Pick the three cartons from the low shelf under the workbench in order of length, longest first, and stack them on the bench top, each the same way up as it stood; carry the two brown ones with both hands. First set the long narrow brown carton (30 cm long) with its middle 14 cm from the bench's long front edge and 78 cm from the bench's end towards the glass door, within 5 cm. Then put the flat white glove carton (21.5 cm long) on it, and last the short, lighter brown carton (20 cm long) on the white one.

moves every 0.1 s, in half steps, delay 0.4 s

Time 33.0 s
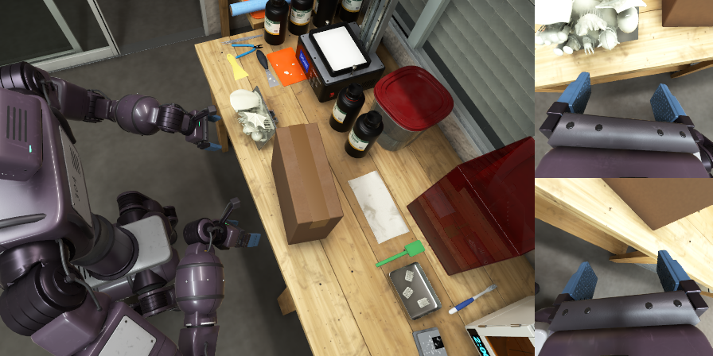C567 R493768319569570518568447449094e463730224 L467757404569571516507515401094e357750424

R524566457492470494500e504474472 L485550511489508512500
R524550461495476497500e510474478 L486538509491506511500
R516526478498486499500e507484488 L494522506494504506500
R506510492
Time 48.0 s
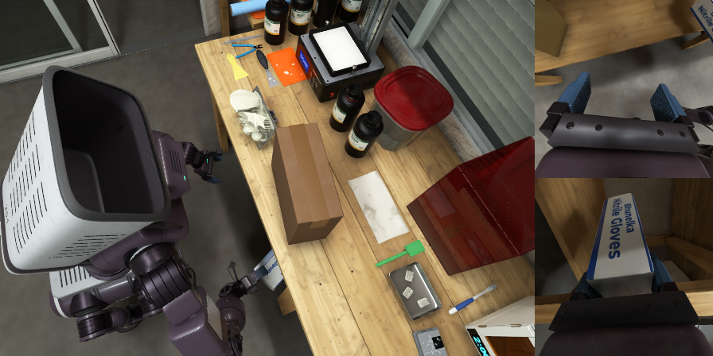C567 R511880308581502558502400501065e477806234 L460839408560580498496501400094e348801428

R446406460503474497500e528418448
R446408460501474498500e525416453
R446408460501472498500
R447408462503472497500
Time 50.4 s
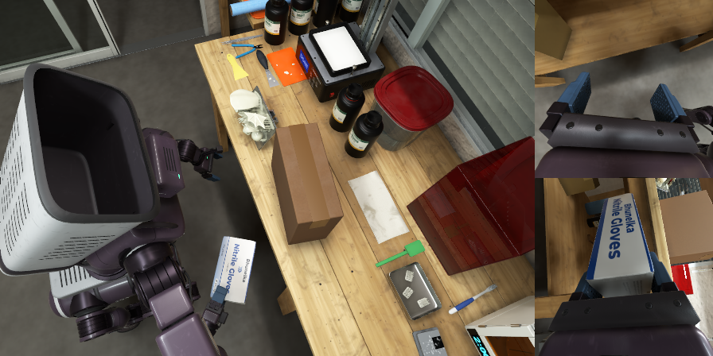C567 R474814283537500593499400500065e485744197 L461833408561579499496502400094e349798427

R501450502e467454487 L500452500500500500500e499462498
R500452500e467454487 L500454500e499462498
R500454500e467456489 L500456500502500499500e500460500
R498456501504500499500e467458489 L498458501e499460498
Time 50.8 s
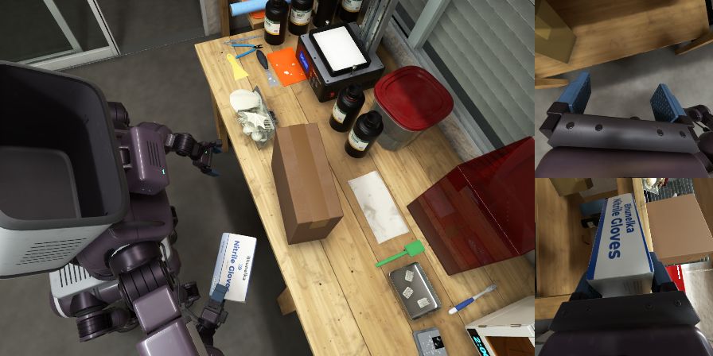C567 R475802283537499593498400500065e479732194 L462820409562579499496502400094e349790428

R500452500e467456489 L500454500e499460498
R500454500e467456489 L500456500e499458498
R500454500e467456489 L499454498e499456498
R498452499e467456489 L498454499e498456499
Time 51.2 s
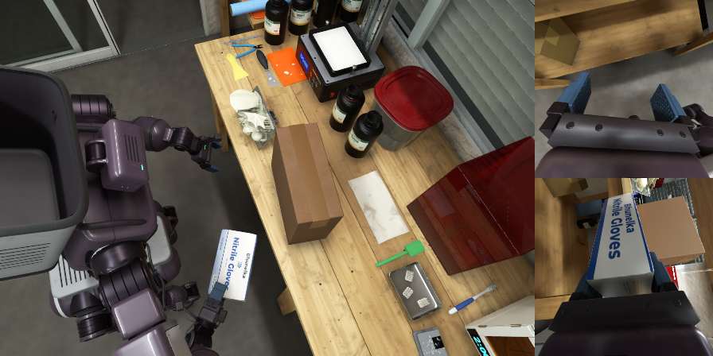C567 R475792284537498593497400499065e472722192 L462810409562578499496502400094e349782427

R498454501e467458489 L498456501e499456498
R498454501e469458488 L498458501e498456499
R498452501e470456490 L498454499e499456498
R498454501e472458492 L498456499e499456496
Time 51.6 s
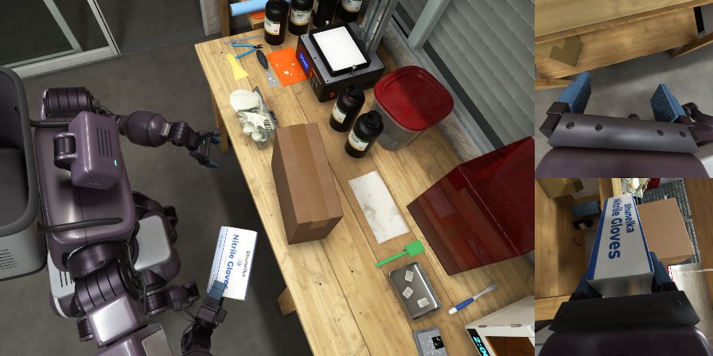C567 R475782283537498593497400499065e466713190 L462801409562578500496503400094e349773427

R498456501502500499500e472460492 L498458501e499456496
R499456498e472458492 L498458501499500502500e499456498
R499454498502500499500e474458491 L498458501e499456498
R498458501e477462494 L498462499e499456496
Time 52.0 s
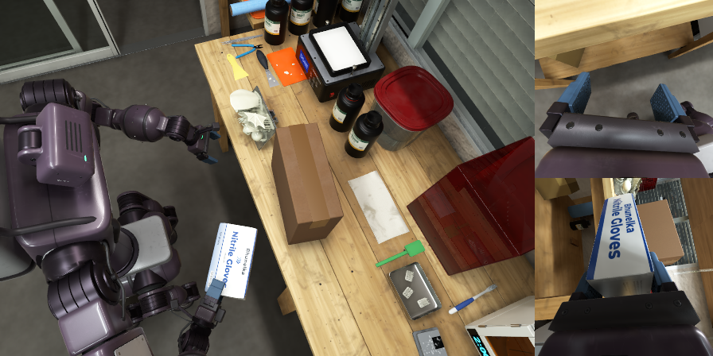C567 R474773283537498593497400499065e459705188 L462791408562578500496503400094e349764426

R498456501e479462494 L498460499e499456496
R500456500502500499500e479462494 L498460499e499456496
R500458500e482462495 L498462501e499456496
R498460501502500501500e482464497 L498462501501500502500e499456496
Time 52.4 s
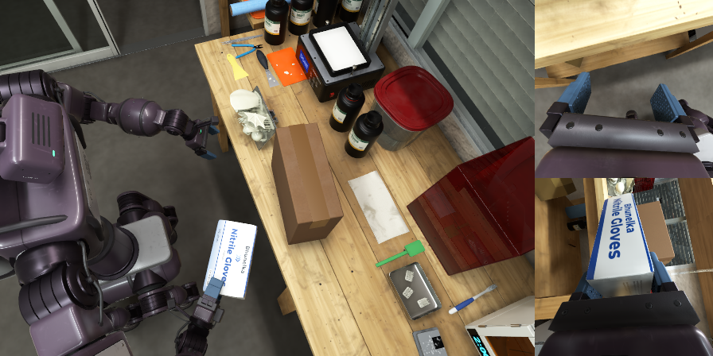C567 R474764283537499593498400499065e454696187 L462782408561579499496502400094e348754426

R498458501e484462496 L498460499499500502500e501454498
R498456501e484460496 L497458497e499454498
R498458501502500499500e486460496 L498462499e499454498
R500460500e487462498 L498464501e499454498
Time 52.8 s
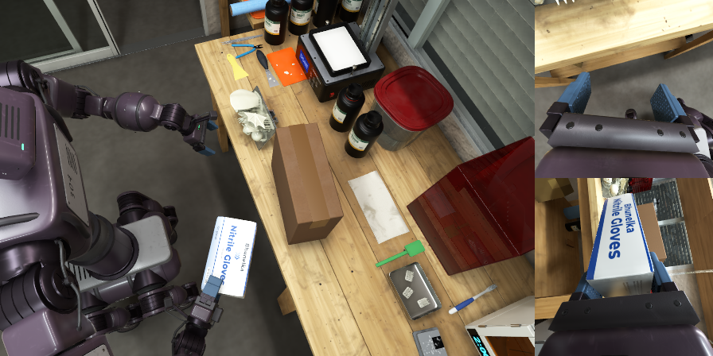C567 R474755283537499593498400500065e450689186 L461774408561579499496502400094e348745425

R500464500e489466499 L498468501501500502500e499456496
R500472500502500499500e490472501 L498474501e499460496
R498480501e492482500 L499482498e499472498
R500488500e496490499 Le500486500
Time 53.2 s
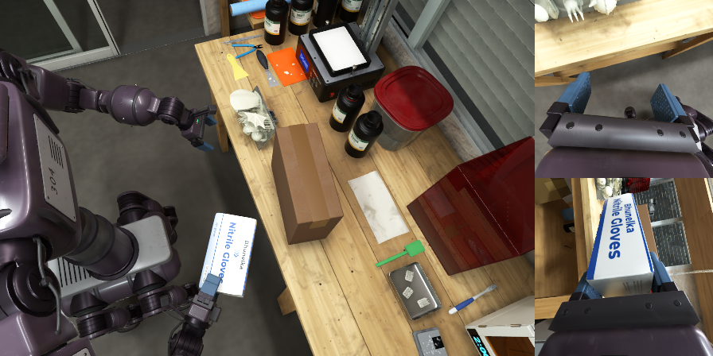C567 R474747283537500593500400500065e447681185 L461766408560580499496501400094e348736424

Re498498499
hold
hold
R505474509502504499500
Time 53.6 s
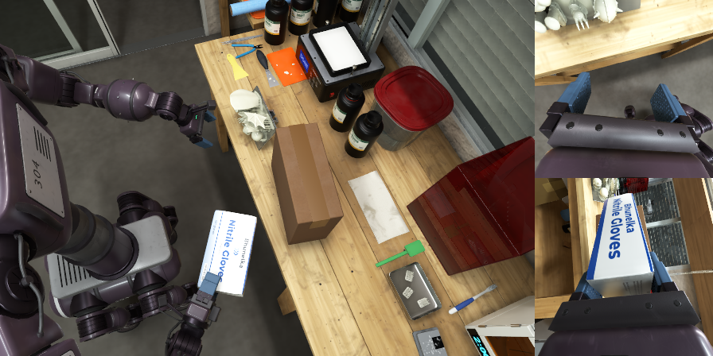C567 R474741283537500593500400500065e445675185 L460761408560580499496502400094e347727423

R514450517502512499500
R523422526504518499500
R527404534504524499500
R531392541504526499500
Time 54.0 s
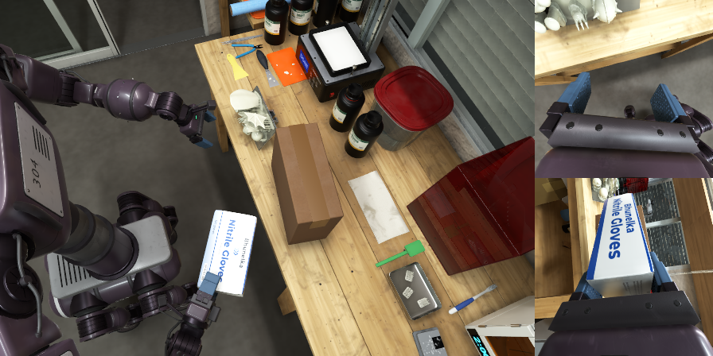C567 R474741283537500593500400500065e445675185 L460761408560580499496501400094e347727423

R534392542502526499500
R535400546504528499500e524492511
R533416555503530497500
R534448571503532497500
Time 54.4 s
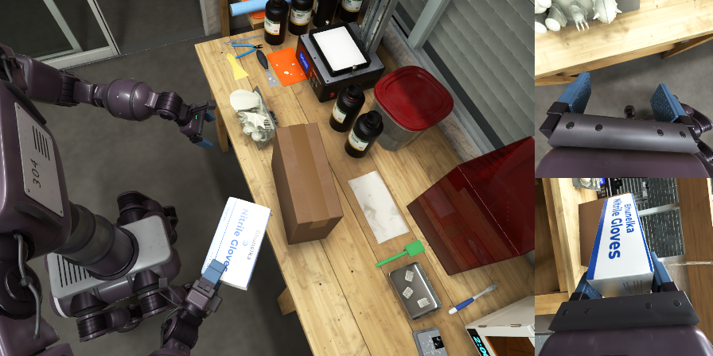C567 R479724289551501586501400501065e443670183 L460760408560580499496501400094e347727423

R536476583503534497500
R538492589504536499500
R541494592501538498500e557600618
R541492594501538498500
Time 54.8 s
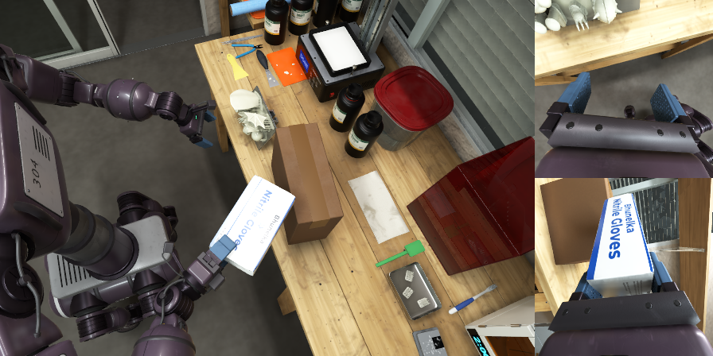C567 R486706299569501573502400501065e447669185 L460760408560580499496502400094e347727424

R544492595501538498500
R546494595503538497500
R546492597503538497500
R548492596501538498500e524540654
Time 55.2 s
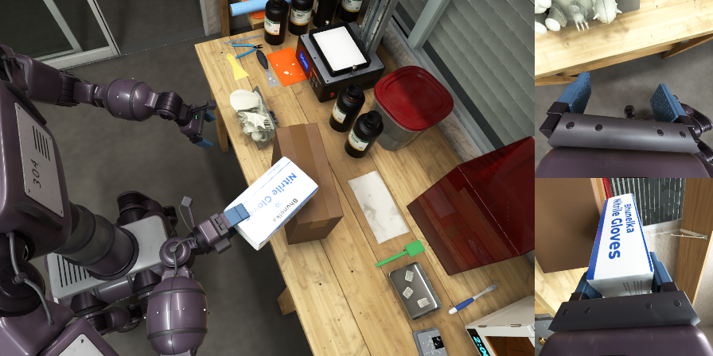C567 R495704317586502551502400500065e459689204 L460760408560580499496502400094e348727424

R548494596501536496500
R545498587501532496500
R538506570501528498500
R523520541501516498500
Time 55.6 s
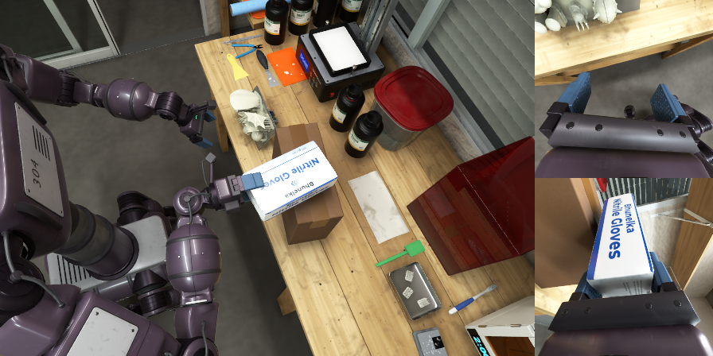C567 R505703337597502525503400499065e465706235 L460760408560580499496502400094e347727423

R509532516501506496500
R501532502
R500524500
R499514502
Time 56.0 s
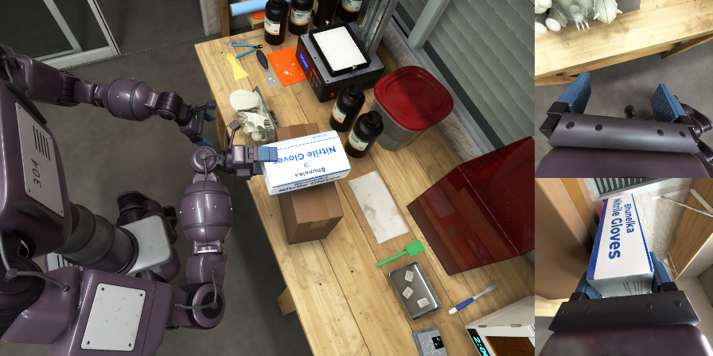C567 R514704353600503503503400498065e468709263 L460760408560580499496501400094e348727424

R500506500
Re504496501 L500500500
hold
hold
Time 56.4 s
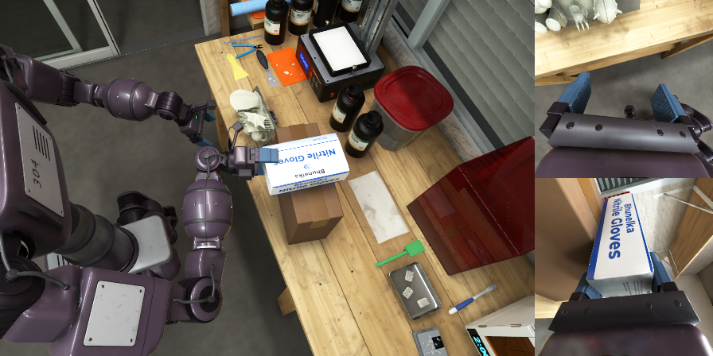C567 R514710354600501502501400499065e466711266 L460760408560580499496501400094e348727424

R499502498501500502529
hold
hold
hold
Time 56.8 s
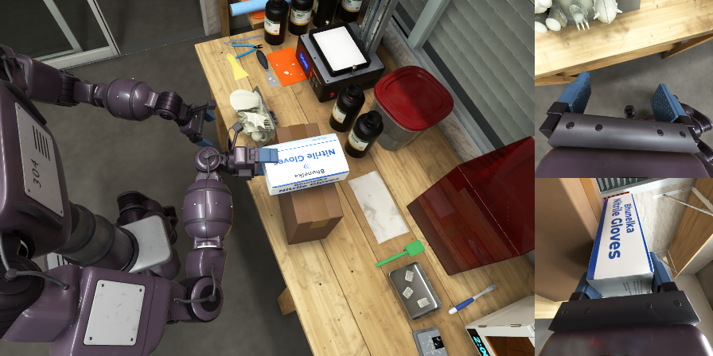C567 R514711354600500502501400500065e466711266 L460760408560580499496501400094e347727424

hold
hold
hold
hold
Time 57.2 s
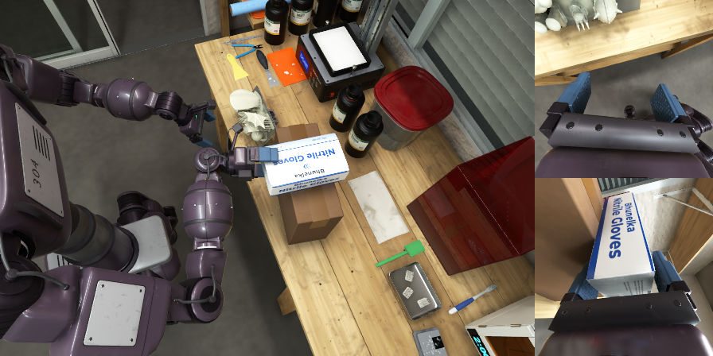C567 R514711354600501502501400500088e466711266 L460760408560580499496501400094e347727424

hold
hold
R501500502
hold
R501498502
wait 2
R475500495
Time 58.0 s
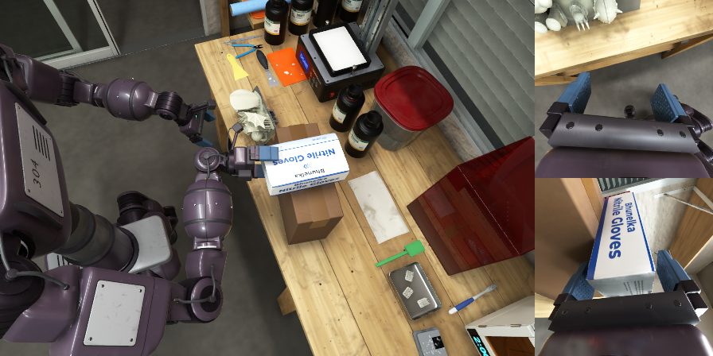C567 R514711354600501502501400499094e466711266 L460760408560580499496501400094e347727424

R450500488
R426502483
R419504481502500499500 L502494499
R428522478511498501500e471526480 L515476500505498503500
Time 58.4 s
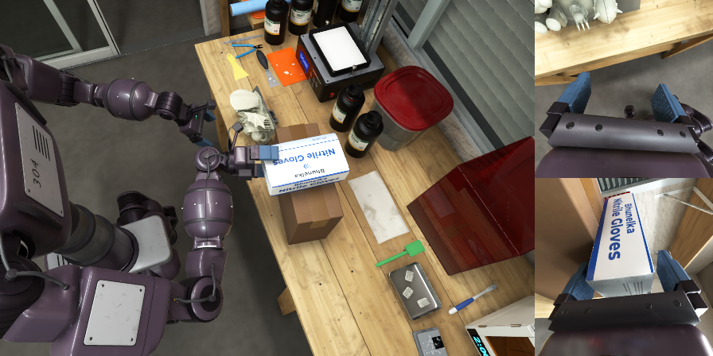C567 R514711354600501502501400499094e466711266 L460760408560580499496501400094e347727424

R446540475520496504500e470526470 L529454499512498505500
R462562472528492510500e462530459 L535446498517498507500
R468578472531490513500e456532453 L530450497519496509500
R472584471531490513500e455528449 L522464495520494511500
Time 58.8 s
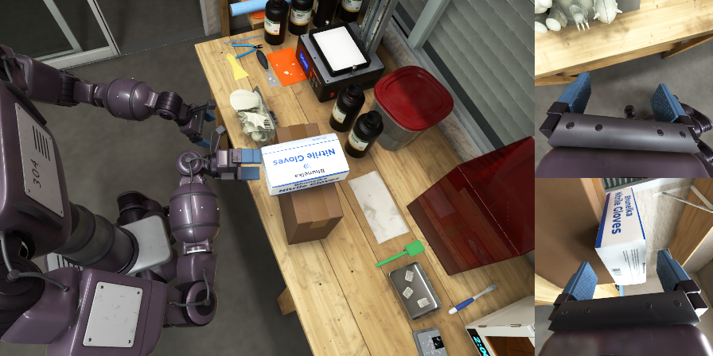C567 R500711351600502502502400499094e462715264 L460760408560580499496501400094e348727424

R476584470530490516500e459522450 L515476493520494511500
R478580469528490517500e463518448 L508484491520494511500
R480576469528490517500e465512448 L502490493519494509500
R482574468529490518500e469508447 L496498495521494508500
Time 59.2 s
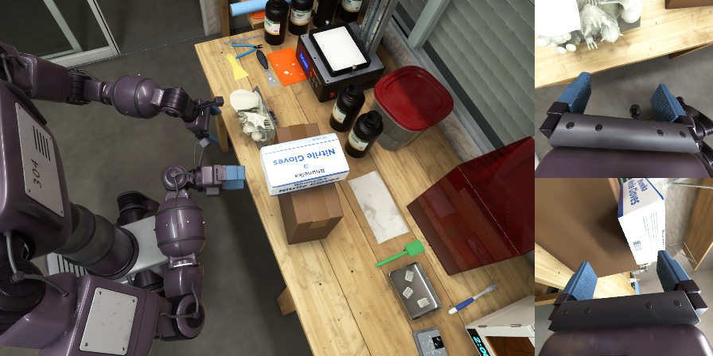C567 R491723346599506508508402481094e454721256 L466750408556582509498512401094e358727425

R487570464527490521500 L491504497521492506500
R491568463525488521500 L487514498522492504500
R493564464524488524500 L482520501521494502500
R497560463522490525500 L477526507523496499500
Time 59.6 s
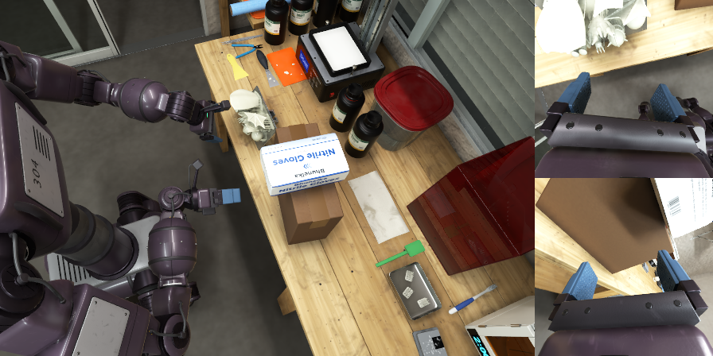C567 R486740339597515517520410461094e446725245 L468746406549584523501526403094e366726424

R502552466521490527500e497482451 L472532513522498495500
R505546469519490528500e505478455 L470538518521500494500
R508540472517490528500 L470542524520502492500
R512534478515492529500 L468542533520504490500
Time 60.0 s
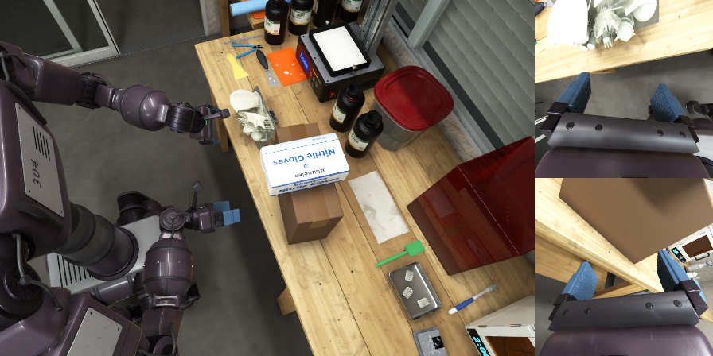C567 R484754332593525529537423447094e441725234 L466749406545581538504541409094e367727422

R514524483516494531500 L466540538519508488500
R515518493514496533500 L466538546517514486500
R513512502512496534500 L467536556515518487500
R513504515511498534500 L470530566512522490500e444458551
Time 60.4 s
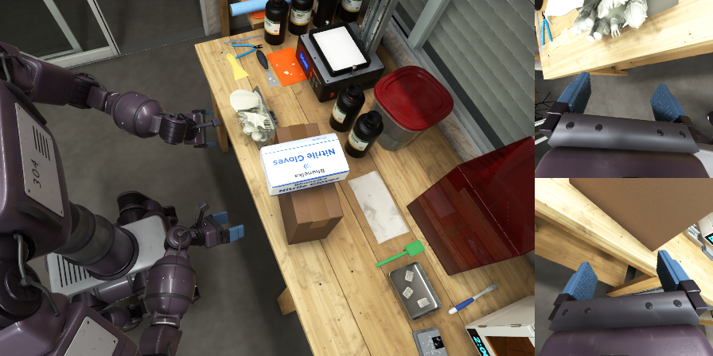C567 R485764325584537539554441440094e440722224 L460756410548572551507555416094e359727423

R510496524511500534500 L471524570508526493500e451450557
R507488536509502535500 L477512574505528496500e460444560
R501484544507504536500 L481506573504526501500e468440560
R498480549504504534500 L489496572502524506500
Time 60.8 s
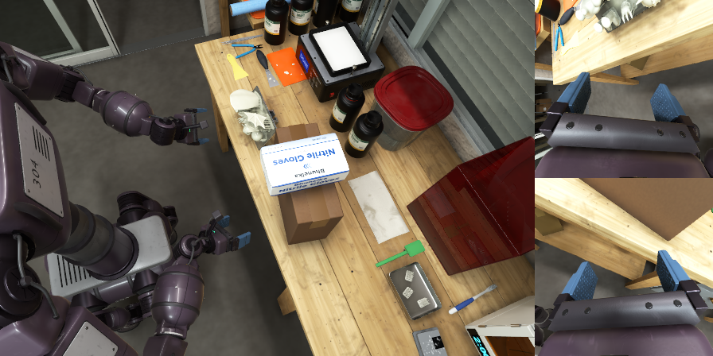C567 R487768323573551547567461437094e443717220 L453764419559560554505564423094e347724428

R494480550501506531500e545484543 L491492567500522508500
R495480544499506525500 L491488559499518511500
R494480535498506521500 L491490547499512511500
R496488520 L496492526498506507500
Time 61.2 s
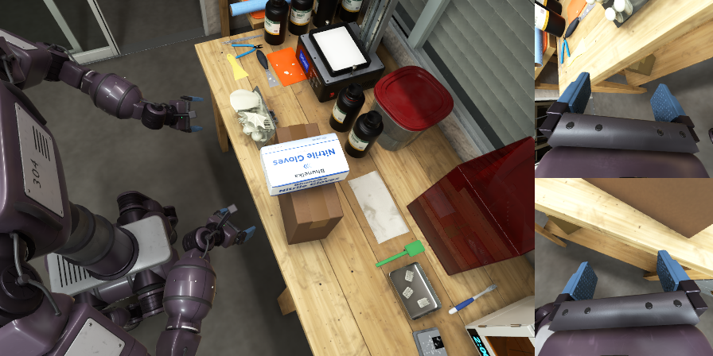C567 R489766330559564550573484434094e452714224 L448767434570556545493568427094e339713441

R498496507499500504500
hold
hold
hold
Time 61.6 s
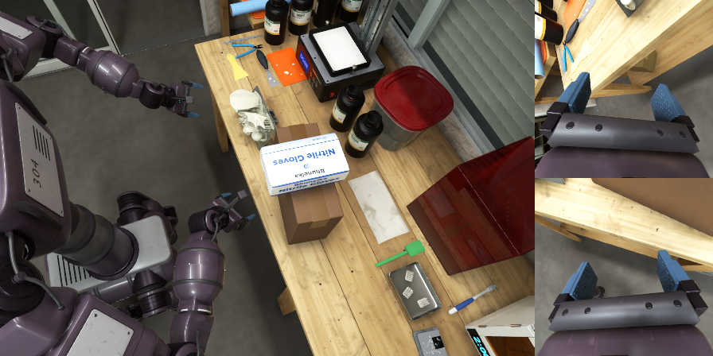C567 R488762339548574548572499431094e459711232 L447765447571560536479567429094e338700451

L500500500
R500502500 L500502500
R500508500e501506502 L500508500e499512496
R500516500e502516501 L500518500e494526494
R500526500e502528499 L500526500e493536492
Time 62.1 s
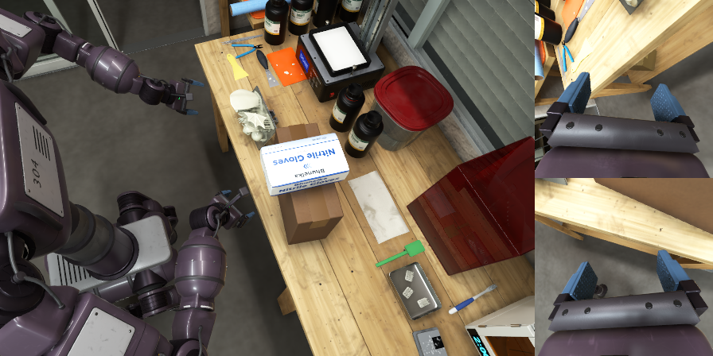C567 R488762340546575548572500431094e460711233 L446765448571561535478566428094e338699452

R500534500e502536499 L500532500e494542494
R500542500e504544499 L499542498501500502500e494550494
R499548498499500502500e504550499 L499550498e493556492
R499556498e502554499 L498556499e495560489
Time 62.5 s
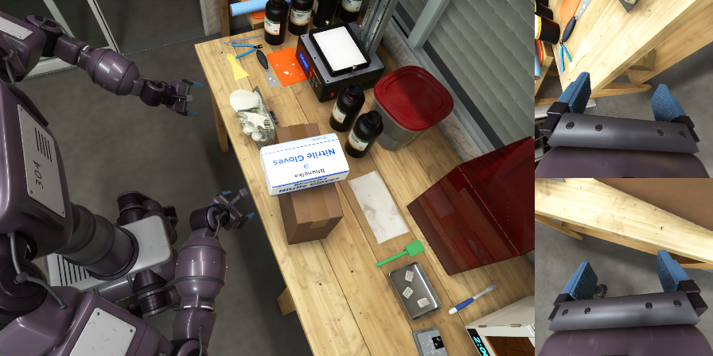C567 R487764340546575548572500430094e460713233 L446768448571562535478566428094e338701451

R498554501e502554499 L498552501500500500500e496554493
R498550501e504554499 L498552501e496550495
R498544501e506552498 L500546500e499548498
R499546498e508552498 L499546498e498546499
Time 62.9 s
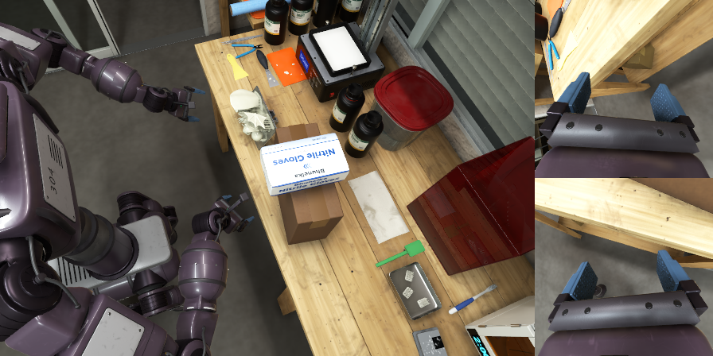C567 R487774340545576547572500430094e460722233 L446777447570562535477566428094e337711450

R499546498e508552500 L499544498500500500500e498546499
R498544501501500502500e510552499 L498544499e498544499
R498544501e508554500 L498544501499500502500e498544499
R498544501e508554500 L498544501e500544500
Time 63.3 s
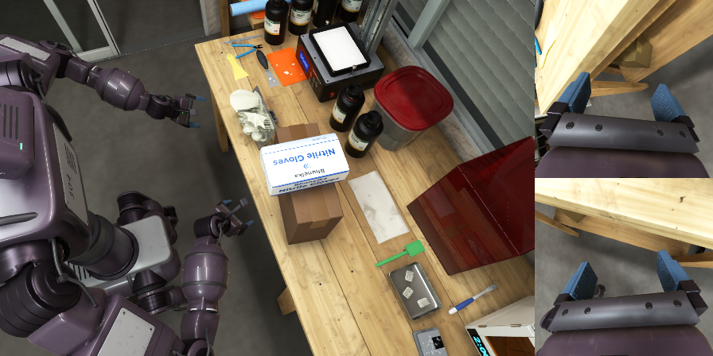C567 R487785340545576547572501431094e461733233 L446788447570562535477566428094e336722449

R499546498498500501500e508556500 L499546498e499544498
R500544500e510556499 L499544498e500544500
R500546500e508556500 L499546498e499544498
R498546501e508554498 L500544500e499542498
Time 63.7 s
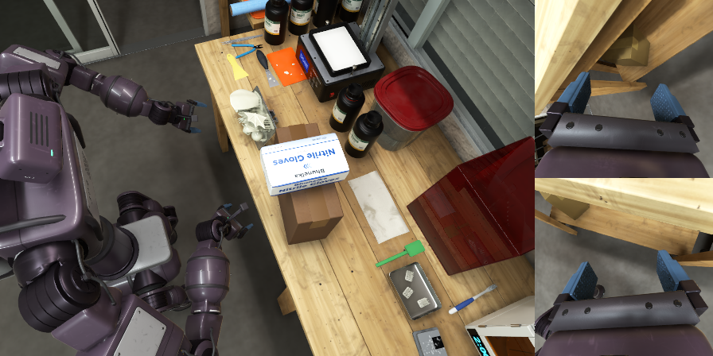C567 R486794340544576547572501431094e463744233 L445797447569564534476565428094e336732449

R498542499e508554498 L498542501e499540498
R499540498e510554497 L498540501500500500500e499540498
R500544500e508556500 L500544500e499542496
R500542500e508556500 L500542500e501542496
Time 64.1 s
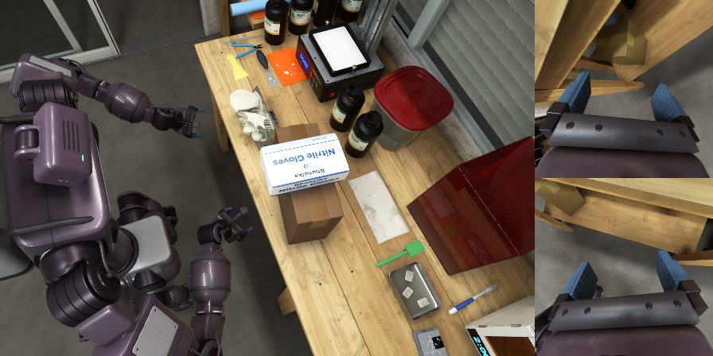C567 R486804340544577547572501431094e465755232 L445807447569564534476565428094e336741448

R500542500e506556500 L500542500e498542494
R500540500e506556500 L500540500e498540494
R500542500e506556500 L500542500e498540494
R500540500e506556500 L500540500e498540494
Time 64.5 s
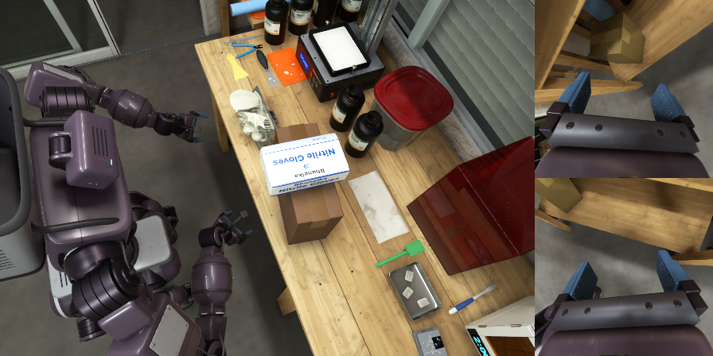C567 R486813340544577547572501431094e467767232 L445816447569564534475565428094e336749448

R502540499e506556500 L500538500e498540492
R501538502e504556501 L502538499e499542490
R502540501e504554501 L502540501e498542488
R502538501e502552499 L502538501501500498500e498542488
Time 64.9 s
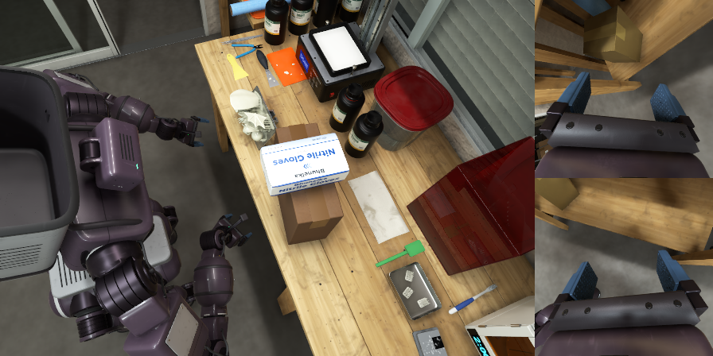C567 R486821339544577546572501431094e468778232 L444825447569564534475565428094e336758447

R502538501501502498500e502552499 L502538501e498540486
R502536501e502550499 L504536501e497542484
R502536499e502548499 L504534501499500498500e497542484
R504530501501500498500e504546499 L504530501501500498500e498538486
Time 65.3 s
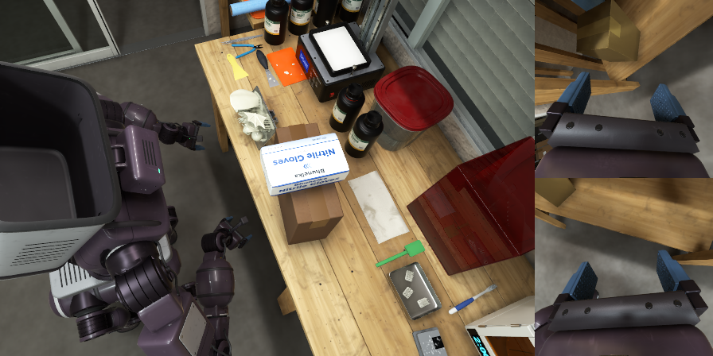C567 R486830340544577546572501431094e469790232 L445833447569564534475565428094e335766445

R505524503e504546501 L502526501501500498500e496536487
R505520503e502534501 L505518503501500498500e496530487
R503512503e502520501 L504512501e497522484
R502502501501500498500 L502504501e498514486
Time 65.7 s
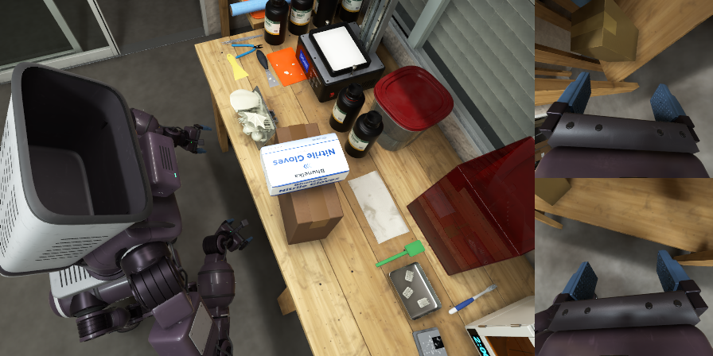C567 R487837340545576547571500430094e470800232 L445840447570563534476565428094e335774443

L500502500e497506490
Le499502496
hold
hold
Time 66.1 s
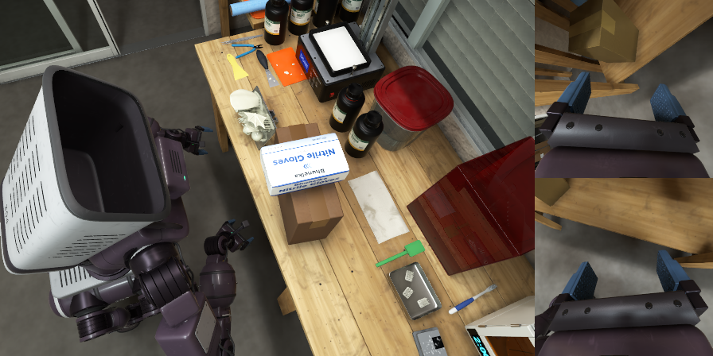C567 R488840340546575547572500430094e471808232 L446844448571562535477566429094e334781440

R500502500 L522502510508504498500
L547502523514508498500
L574504538522514497500e561528542
L589504546529518498500e576530550
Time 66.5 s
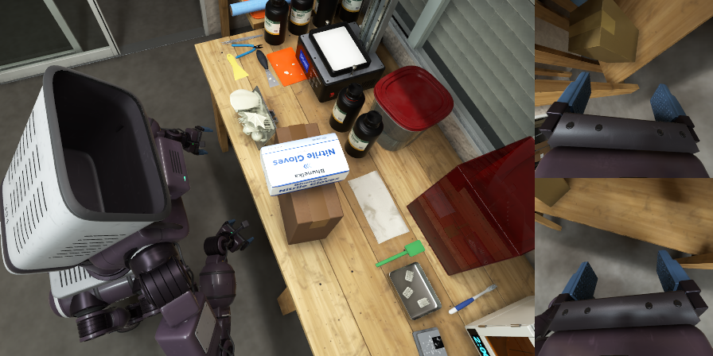C567 R488840340546575547572500430094e470808232 L446843448571562535477566429094e334781439

L599504551530518497500e583532546
L599502551530518497500
L599502549532520496500
L599502551533520498500
